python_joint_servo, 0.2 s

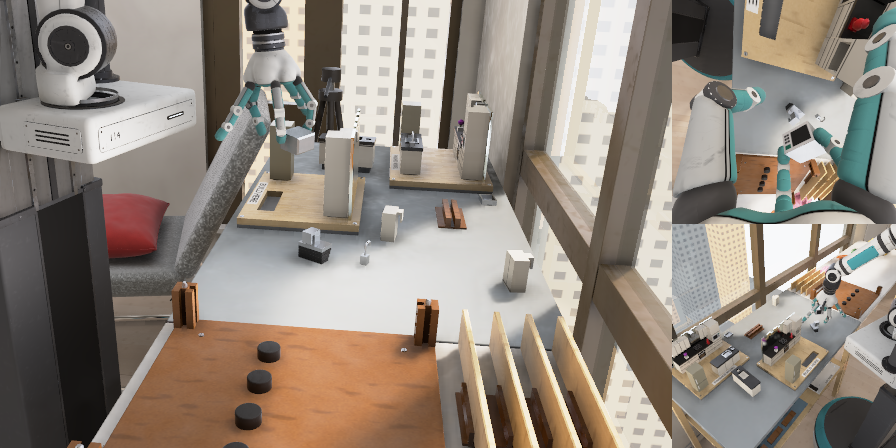R joints -27 -4 139 -5 39 52, 381 151 204, 12 0 -99, 92 -37 11, 80, tips 0 -48 147, 113 -37 129, 29 39 146, -29 39 147, -108 -35 133. Torso joints 762. Base. Camera 927 -974 518, -33 87 -37, 93 36 4
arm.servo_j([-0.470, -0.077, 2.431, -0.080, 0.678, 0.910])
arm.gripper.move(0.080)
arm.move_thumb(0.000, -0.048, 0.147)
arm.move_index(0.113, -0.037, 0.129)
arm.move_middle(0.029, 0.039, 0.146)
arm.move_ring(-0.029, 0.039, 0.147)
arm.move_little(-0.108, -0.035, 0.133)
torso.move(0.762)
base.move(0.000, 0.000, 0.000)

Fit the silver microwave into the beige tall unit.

arm.servo_j([-0.566, -0.100, 2.428, -0.090, 0.677, 0.768])
arm.gripper.move(0.065)
arm.move_index(0.113, -0.036, 0.129)
arm.move_middle(0.020, 0.038, 0.146)
arm.move_ring(-0.021, 0.037, 0.146)
arm.move_little(-0.112, -0.036, 0.129)
